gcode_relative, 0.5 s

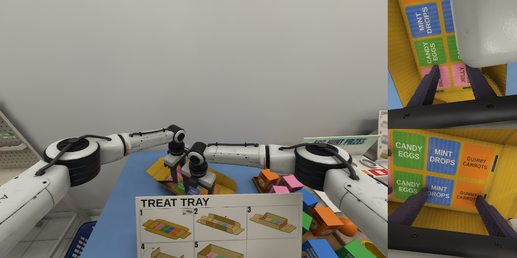R 483 -17 815, 1 0 -100, -51 -86 0, 100. L 577 74 828, -1 0 -100, -85 52 1, 54. Base. Camera 156 -1 1378, 84 0 -54, 0 -100 0

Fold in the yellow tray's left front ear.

T1 G91 G1 X0.0 Y0.0 Z0.0 A0.0 B0.0 C0.0 S99.9
T2 G91 G1 X3.2 Y-1.3 Z-26.2 A0.0 B0.2 C0.0 S90.3
